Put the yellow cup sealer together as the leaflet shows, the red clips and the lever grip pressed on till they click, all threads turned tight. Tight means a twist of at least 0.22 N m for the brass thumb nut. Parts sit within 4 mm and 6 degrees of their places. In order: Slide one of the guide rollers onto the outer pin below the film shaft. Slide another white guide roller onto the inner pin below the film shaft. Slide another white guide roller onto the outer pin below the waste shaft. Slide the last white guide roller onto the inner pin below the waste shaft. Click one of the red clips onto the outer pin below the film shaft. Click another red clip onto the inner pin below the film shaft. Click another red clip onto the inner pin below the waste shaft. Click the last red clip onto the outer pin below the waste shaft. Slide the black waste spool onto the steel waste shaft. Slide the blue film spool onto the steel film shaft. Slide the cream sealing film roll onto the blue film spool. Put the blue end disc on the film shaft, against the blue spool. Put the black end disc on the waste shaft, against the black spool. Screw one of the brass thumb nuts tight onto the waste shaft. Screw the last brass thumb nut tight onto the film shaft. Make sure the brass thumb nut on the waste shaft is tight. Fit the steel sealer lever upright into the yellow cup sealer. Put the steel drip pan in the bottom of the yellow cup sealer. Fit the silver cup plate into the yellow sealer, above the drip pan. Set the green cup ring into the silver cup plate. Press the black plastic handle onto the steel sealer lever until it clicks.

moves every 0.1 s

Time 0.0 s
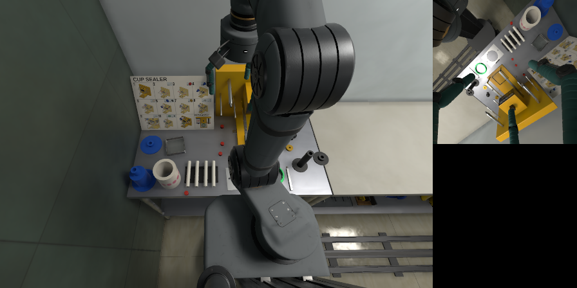C560 R518608351500600500400500499128e527541293 E499560

hold
B500500505
B500500517
B500500533
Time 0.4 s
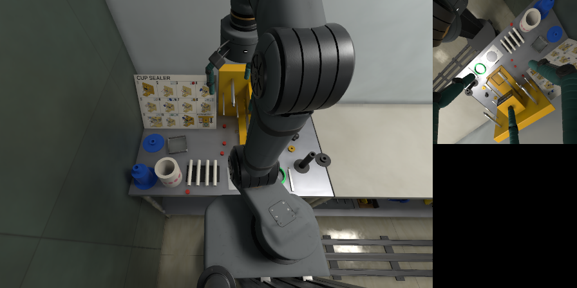C560 R518608351500600500400500499128e527541293 E499560

B500500548
B500500559
B500500567
B500500569
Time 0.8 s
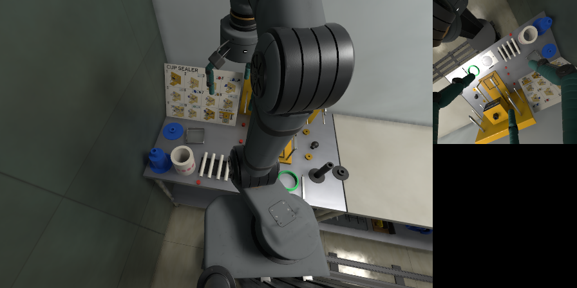C560 R518608351500600500400500499128e528541294 E499560

B500500566
B500500559
B500500548
B500500534
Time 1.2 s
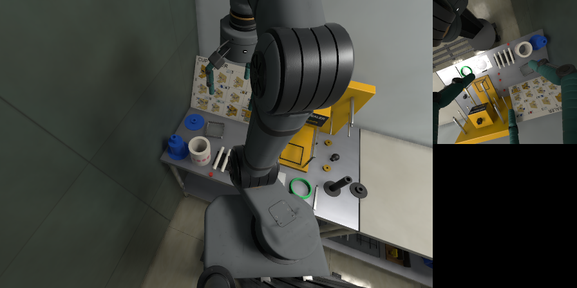C560 R518608351500600500400500499128e527541294 E499560

B500500517
hold
hold
hold
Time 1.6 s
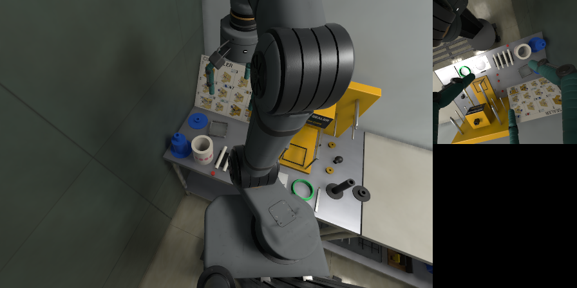C560 R518608351500600500400500499128e526541293 E499560

hold
hold
R500502500
R500509500e500509500
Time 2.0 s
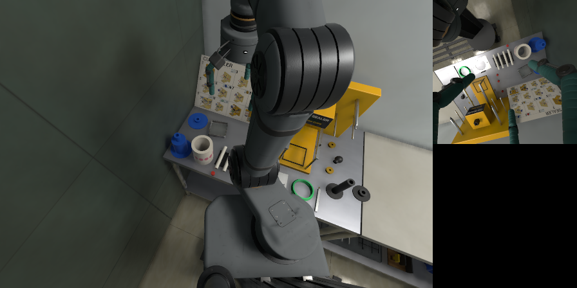C560 R518608351500600500400500499128e527541293 E499560

R500517500e500518500
R500523500e500522500
R500527500e500521499
R500524500e500521500
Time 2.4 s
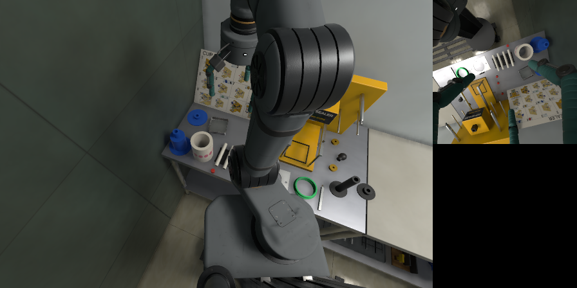C560 R518610351500600500400500499128e527540293 E499560

R500520500e500521500
R500520500e500521500
R500521500e500521500
R500519500e500521500
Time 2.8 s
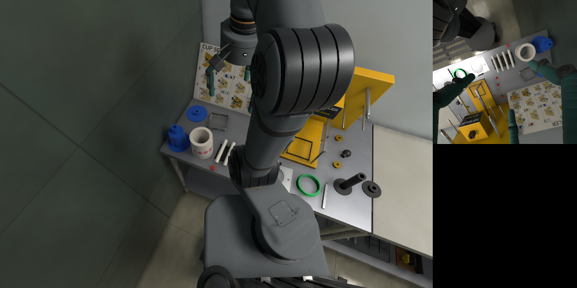C560 R518609351500600500400500499128e527540293 E499560

R500512500e500519501
R500505500
hold
hold
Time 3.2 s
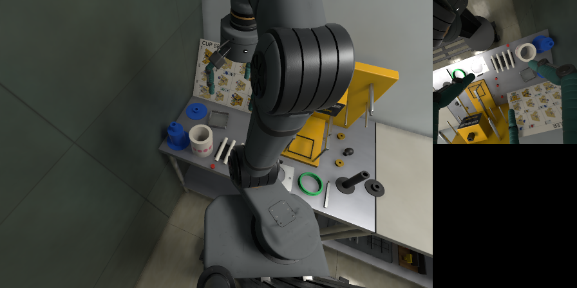C560 R518608351500600500400500499128e527542293 E499560

hold
R500503501500501500460
R498512504500505499460
R496522509499511498460
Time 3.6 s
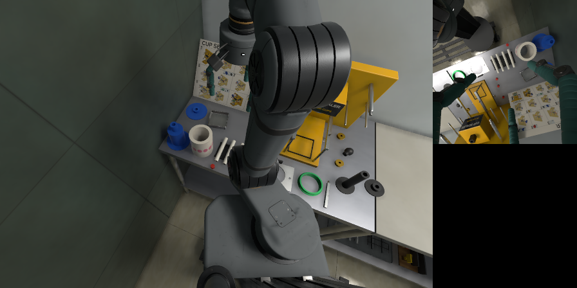C560 R517611352501600500400501504121e526541294 E499560

R494532512499515498460
R493538513500518498460
R493540512500519498460
R493540511501519499460
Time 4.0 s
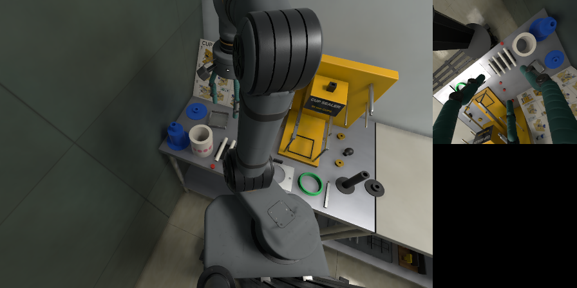C560 R515628357504600497405504531086e522542302 E499560

R494541510501519500460
R494541508501519500460
R494540507502519500464
R494539506502519500500
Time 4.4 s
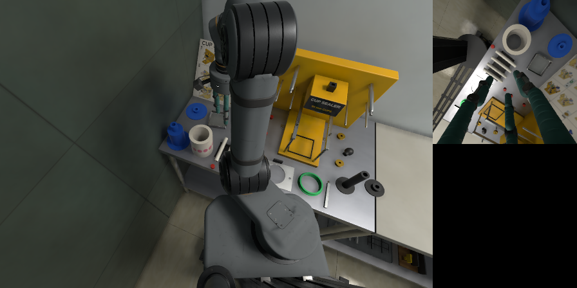C560 R512645361503600497418504557050e518544311 E499560

R495539504502519500500
R495539503502519501500
R496539502502519501500
R496538501502519501500
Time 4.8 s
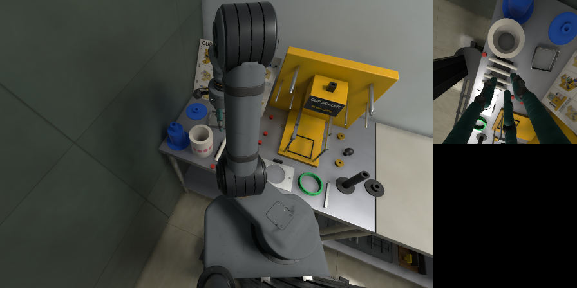C560 R510663362502600498437503578037e514548320 E499560

R496537500501519501500
R496537499501519501500
R497537498502518500500
R498536497502518500500
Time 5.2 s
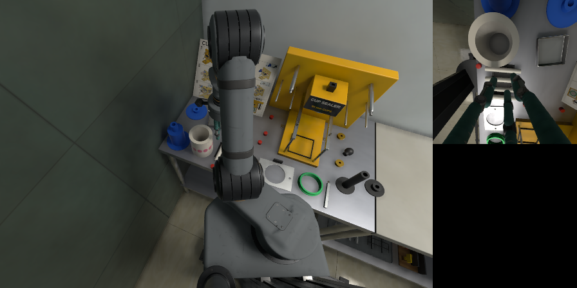C560 R508679361501600498462502592037e512555330 E499560

R497535496501519501500
R498534496501518501500
R499532496501514500500
R499528497501509500500
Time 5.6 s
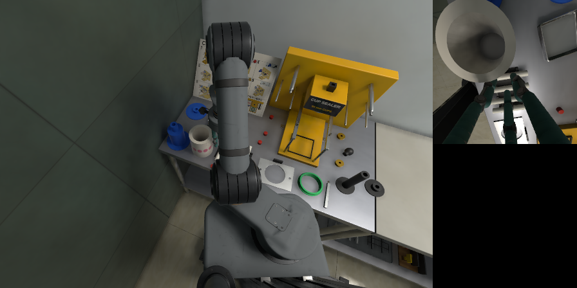C560 R508694360500600499485501599037e510564339 E499560

R499520499501504500500
R500512500
R500505500
hold
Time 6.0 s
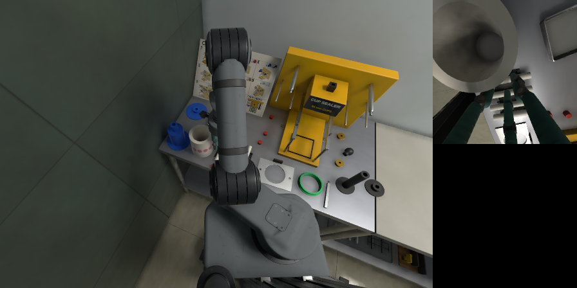C560 R508698360500600500487500599037e510569342 E499560

hold
hold
R501509500
R502519500
R501522500
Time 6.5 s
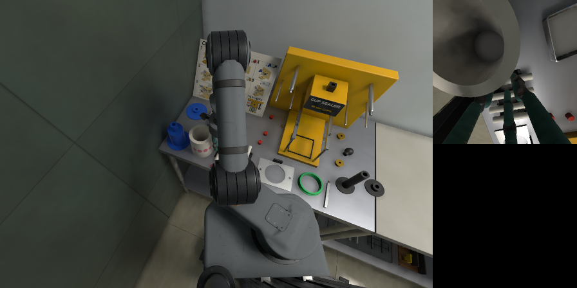C560 R508702360500600500487500599037e510572344 E499560

R500519500
R500514500501500500500
R500509500
R500505500
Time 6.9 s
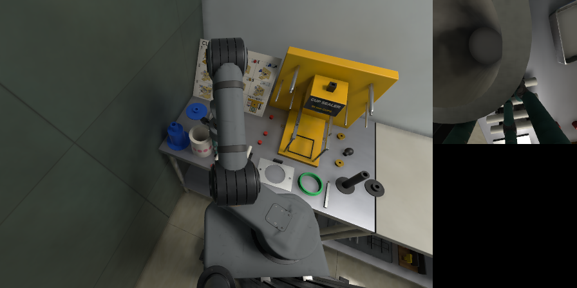C560 R508709360500600500487500599037e510578348 E499560

hold
hold
R500499500500500500464
hold
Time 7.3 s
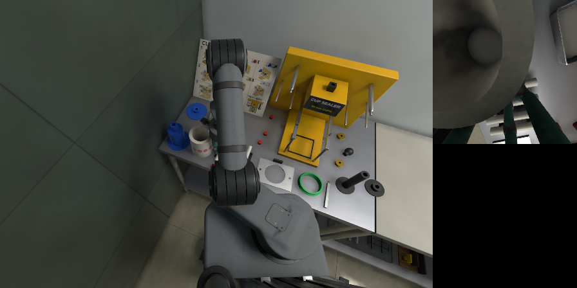C560 R508709360500600501487499599036e510578348 E499560

hold
hold
hold
hold
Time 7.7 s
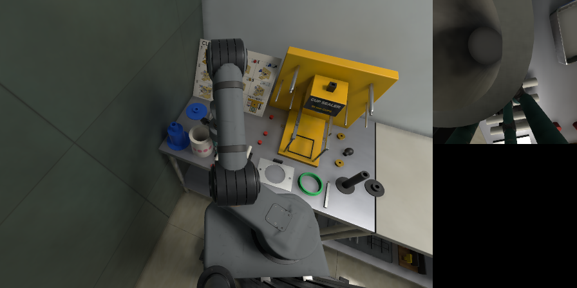C560 R508709360500600501487499599027e510578348 E499560

hold
hold
R500484500
R502468501
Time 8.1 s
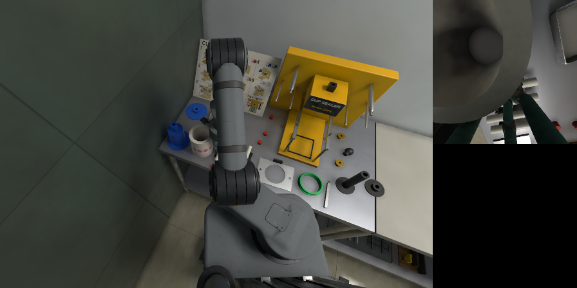C560 R508707360500600501487499599027e510576346 E499560

R514461502499500498500e508470478
R527461505498501496500
R538465509497501495500
R545469511497500494500
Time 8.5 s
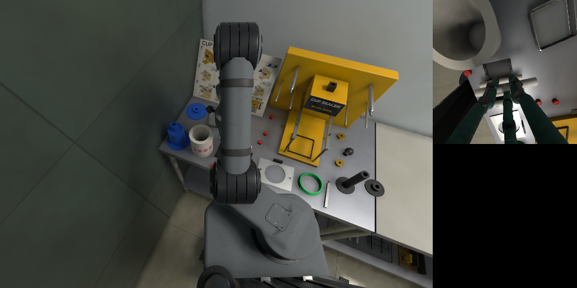C560 R518690362504600499488501599027e516563339 E499560

R548470511497500493500
R548470511497500493500
R548470511497500493500
R548470511497500493500
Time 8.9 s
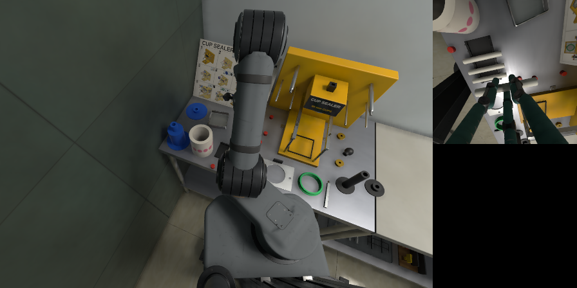C560 R538677367513599495488506599027e525557336 E499560

R548470511497500493500
R546472512497500493500
R536481517498500495500
R524490522499500497500
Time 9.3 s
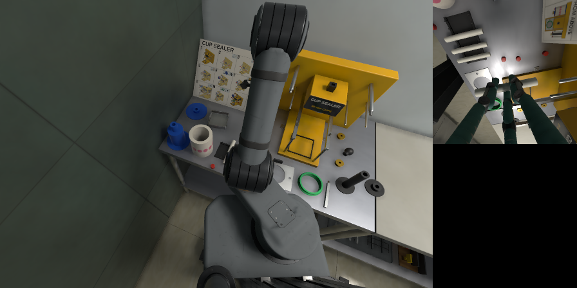C560 R557666373521597492488511599027e533555336 E499560

R512497519
R506500512
R502500505
hold
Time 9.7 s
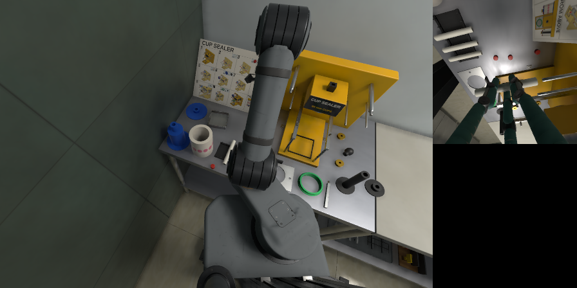C560 R561665378522597491489512599027e535557340 E499560

hold
R500500500
R501500501
R502500505
